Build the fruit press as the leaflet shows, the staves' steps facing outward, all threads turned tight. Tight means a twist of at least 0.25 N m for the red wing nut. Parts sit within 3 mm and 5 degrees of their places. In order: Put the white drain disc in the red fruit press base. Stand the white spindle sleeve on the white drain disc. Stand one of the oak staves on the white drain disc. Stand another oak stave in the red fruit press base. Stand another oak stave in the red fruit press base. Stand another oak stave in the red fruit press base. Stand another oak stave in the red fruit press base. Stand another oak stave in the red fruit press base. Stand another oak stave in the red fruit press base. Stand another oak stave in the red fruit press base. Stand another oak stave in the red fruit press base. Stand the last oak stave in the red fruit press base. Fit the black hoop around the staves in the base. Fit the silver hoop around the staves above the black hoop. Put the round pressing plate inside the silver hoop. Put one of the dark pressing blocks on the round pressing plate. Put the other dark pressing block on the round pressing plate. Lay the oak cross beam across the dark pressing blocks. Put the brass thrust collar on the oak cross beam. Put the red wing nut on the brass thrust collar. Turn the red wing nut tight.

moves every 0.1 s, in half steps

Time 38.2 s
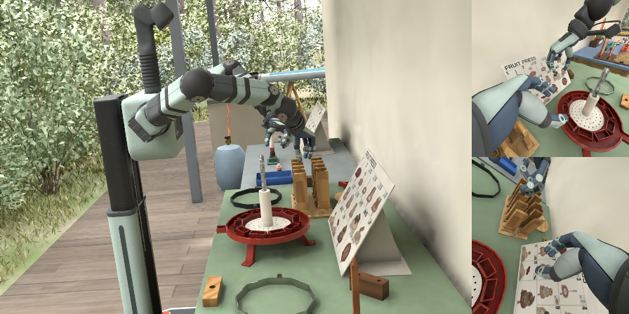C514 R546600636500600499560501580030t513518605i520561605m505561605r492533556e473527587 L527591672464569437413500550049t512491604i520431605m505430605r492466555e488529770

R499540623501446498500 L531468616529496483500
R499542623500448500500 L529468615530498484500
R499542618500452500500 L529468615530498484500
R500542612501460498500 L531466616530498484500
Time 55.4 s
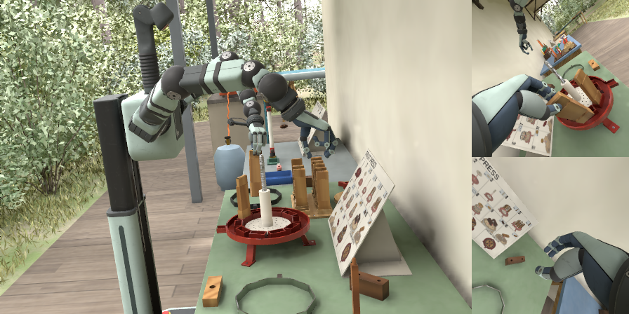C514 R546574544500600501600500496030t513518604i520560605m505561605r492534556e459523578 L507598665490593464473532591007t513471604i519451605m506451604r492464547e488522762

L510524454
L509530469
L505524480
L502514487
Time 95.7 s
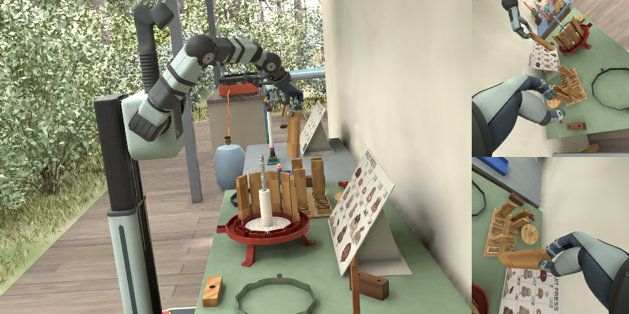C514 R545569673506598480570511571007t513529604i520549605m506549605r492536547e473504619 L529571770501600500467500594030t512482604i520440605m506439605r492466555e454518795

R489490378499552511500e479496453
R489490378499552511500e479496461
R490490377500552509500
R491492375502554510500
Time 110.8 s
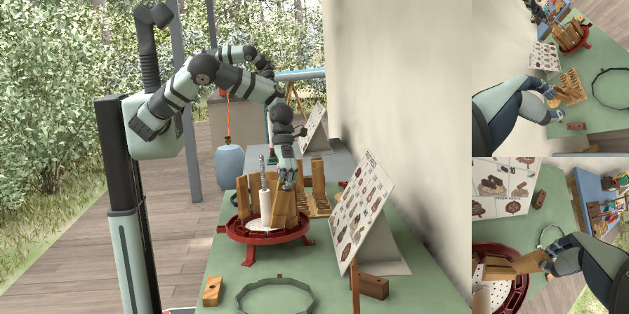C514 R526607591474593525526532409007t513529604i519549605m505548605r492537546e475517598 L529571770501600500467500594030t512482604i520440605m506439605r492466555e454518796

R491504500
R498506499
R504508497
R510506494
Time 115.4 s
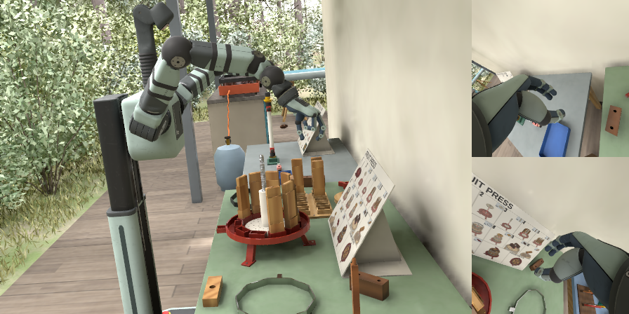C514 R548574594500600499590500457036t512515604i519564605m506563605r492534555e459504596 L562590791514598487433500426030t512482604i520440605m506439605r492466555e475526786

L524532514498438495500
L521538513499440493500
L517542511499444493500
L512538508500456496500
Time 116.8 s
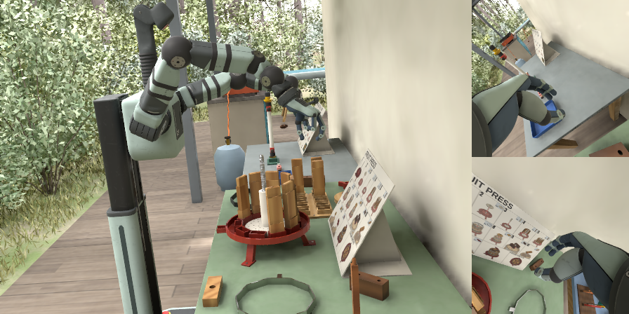C514 R548574594500600499590500457036t512515604i519564605m506563605r492534555e459504596 L569605795525597500497501400030t512482604i520440605m506439605r492466555e494540764

hold
hold
hold
R497500501
B500494500
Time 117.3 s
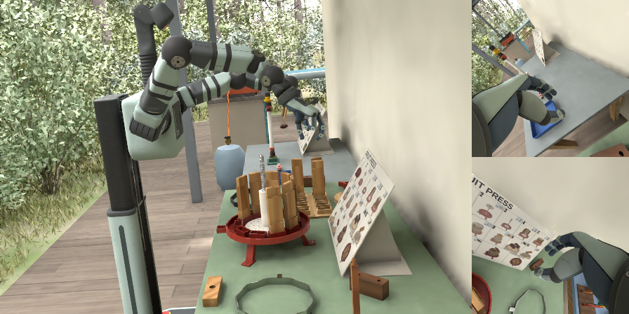C514 R548573594500600499590500457036t512515604i519564605m506563605r492534555e459504596 L569605796525597500497501400030t512482604i520440605m506439605r492466555e494540765

B500484499
B500473499
R496502487503500499500 B501463499
B501454499
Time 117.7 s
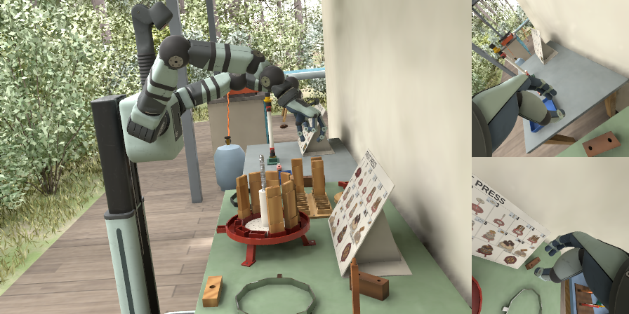C514 R548573584500600499590499457036t512515604i519564605m506563605r492534555e458504585 L569605786525597500496501400030t512482604i520440605m506439605r492466555e494540754

B501447498
B501441498
B501438498
B501437498
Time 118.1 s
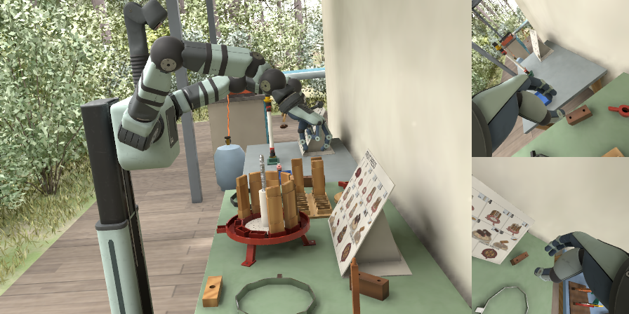C514 R547573558500600499590500457036t512515604i519564605m506563605r492534555e457504560 L569605759525597500496501400030t512482604i520440605m506439605r492466555e494540729

B501438498
B501440498
B501445498
B501452499
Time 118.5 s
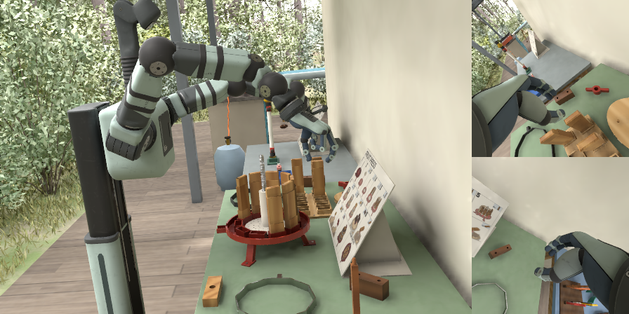C514 R545573530500600500590500456036t512515604i519564605m506563605r492534555e456504533 L569605732525597500495501400030t512482604i520440605m506439605r492466555e494540702

B501461499
B500470499
B500481499
B500491500
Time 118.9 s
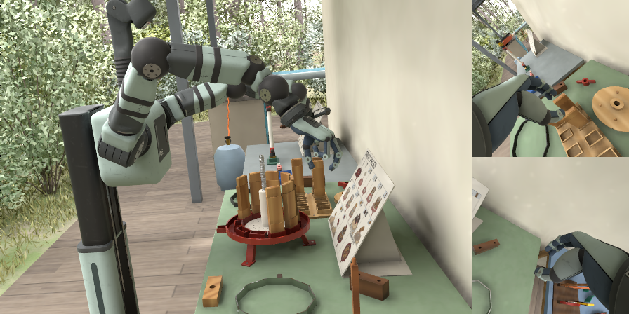C514 R545574516500600500590500456036t512515604i519564605m506563605r492534555e455503520 L569605717525597500495501400030t512482604i520440605m506439605r492466555e494540688

hold
hold
hold
hold
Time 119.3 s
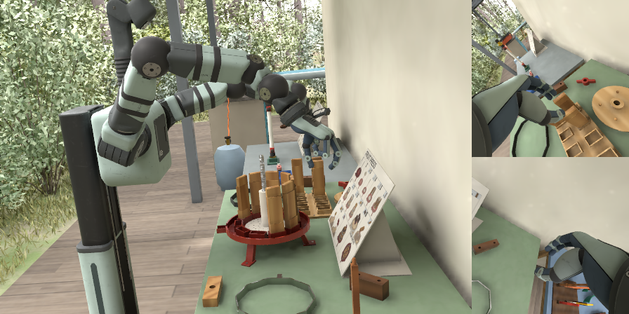C514 R545573517500600499590500456036t512515604i519564605m506563605r492534555e455504519 L569605718525597499495501400030t512482604i520440605m506439605r492466555e494540688

hold
hold
hold
hold
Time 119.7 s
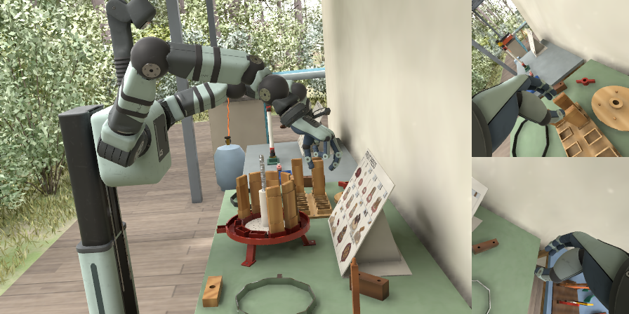C514 R545573516500600500590500456036t512515604i519564605m506563605r492534555e455504519 L569605717525597500495501400030t512482604i520440605m506439605r492466555e494540688

L496494504
L495496506
L495522506498498499500
L493554505
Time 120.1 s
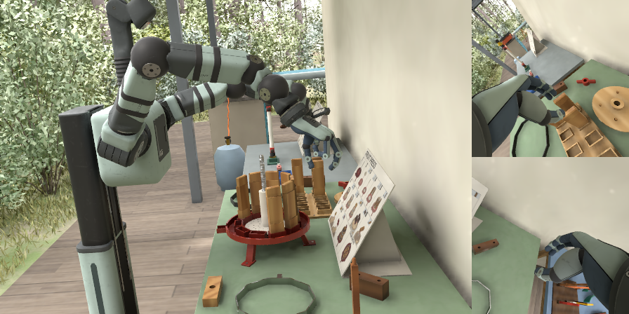C514 R545573516500600500590500456036t512515604i519564605m506563605r492534555e455504519 L569606718526597499495500400030t512482604i520440605m506439605r492466555e494541688

L496560504498500499500
L496550503499500497500
L496534500
L496522498498500499500
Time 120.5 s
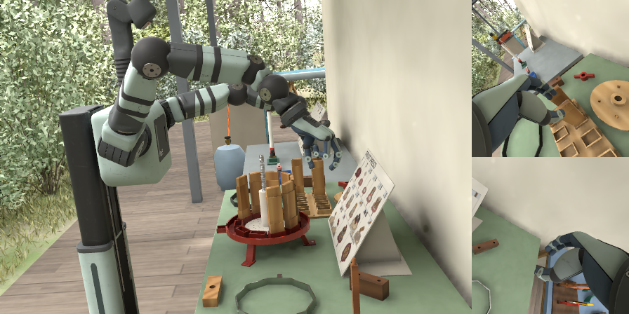C514 R545573516500600499590500456036t512515604i519564605m506563605r492534555e455504519 L569618719526596499496500400030t512482604i520440605m506439605r492466555e494547689

L496508498
hold
hold
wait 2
L495512502t500497500i500504500m500503500
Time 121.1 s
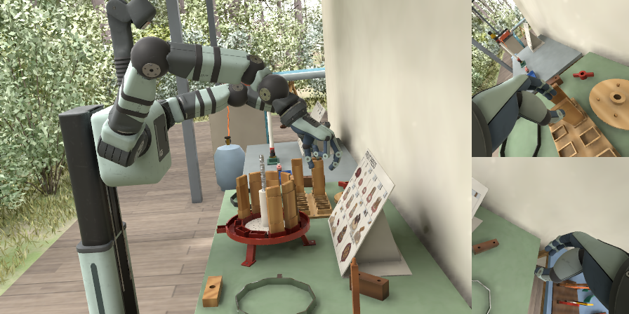C514 R545573516500600500590500456036t512515604i519564605m506563605r492534555e455504519 L569619719526596498496499400030t512482604i520440605m506439605r492466555e494548689

L495526502t500496500i500505500m500505500
L495530502503500499500i500506500
L495526502t500497500i500506500m500505500
L496514500t500497500i500506499m500505500
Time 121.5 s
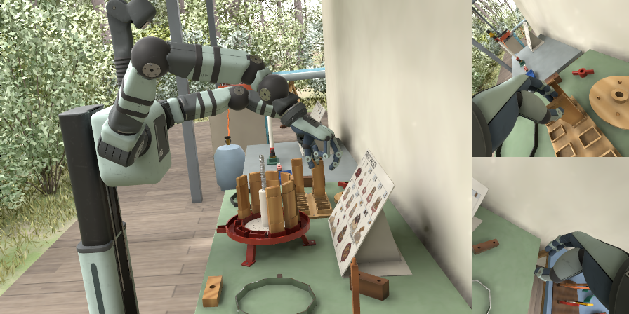C514 R545573516500600500590500456036t512515604i519564605m506563605r492534555e455504519 L569625719527596499496500400021t512479604i520446606m506445605r492466555e495551689

Lt500497500i500506499m500505500
Lt500497500i500505500m500505500
Lt500497500m500505500
Lt500496500i500504500m500505500
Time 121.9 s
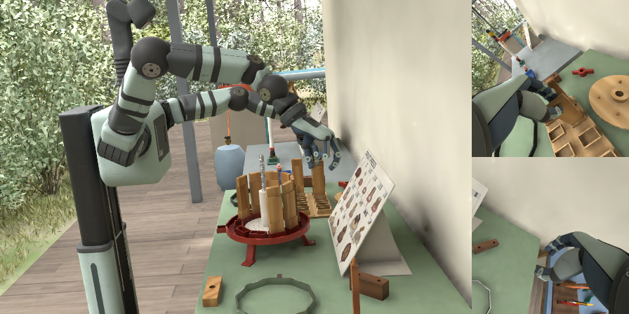C514 R545573516500600499590500456036t512515604i519564605m506563605r492534555e455504519 L569626719527596499496500400012t512476604i520452605m506450605r492466555e495552689

Lt500496500i500504500m500505500
Lt500499500i500501500m500501500
Lt501493498i499503498m499502498r500500499
Lt502486496i499506497m499505497r500500498
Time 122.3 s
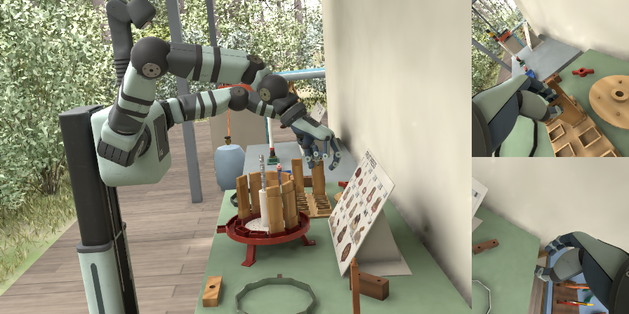C514 R545573516500600500590500456036t512515604i519564605m506563605r492534555e455504519 L568626719527596499496500400009t512475605i520453606m506453605r492466555e495552689

Lt502482494i498508497m499508496r500500497
hold
Li498509496r500500498
L496496500r500500498
L496480500r500500498
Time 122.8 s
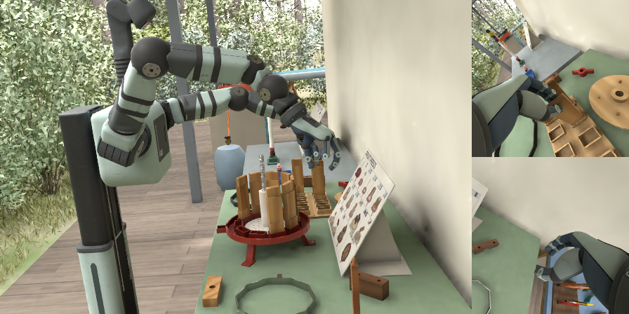C514 R545573516500600499590500456036t512515604i519564605m506563605r492534555e455504519 L568626719527596499496500400007t512473604i520454605m505454605r492466552e495551689

L497456501
L496424498500504500500i498508497r500500498
L491400496499510502500
L478388482497520501500
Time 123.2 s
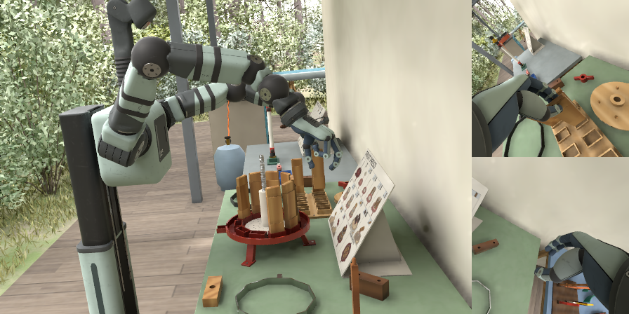C514 R545573516500600499590500456036t512515604i519564605m506563605r492534555e455504519 L568611719526596498492500400007t513473604i520454605m505453605r492466549e492541692

L462388465496532503500i498509497r500499498
L446400446496542504500
L434414431496546504500
L425430422496550504500e425444547
